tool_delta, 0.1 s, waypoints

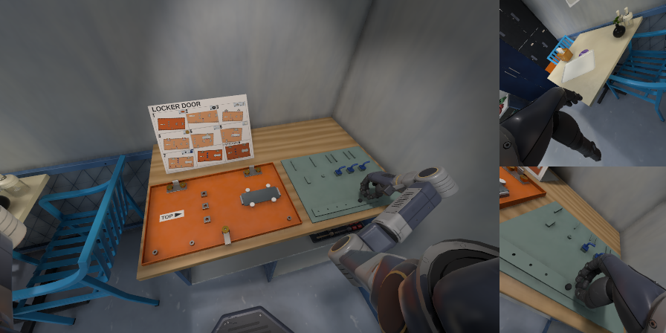R 451 602 420, 1 100 0, -24 0 97, 6, tips 15 36 124, 24 59 125, 6 55 125, -10 42 56, -22 41 51. L -608 444 -121, 0 100 0, 97 0 -25, 96, tips 15 12 123, 21 -106 124, 4 -106 125, -13 -107 122, -28 -104 102. Base. Camera 667, 0 73 68, 100 0 0

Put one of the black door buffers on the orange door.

R525500491501501500494t501508497i499494498m500496498r500500500l500500500 L500500500500500500500 B500500500
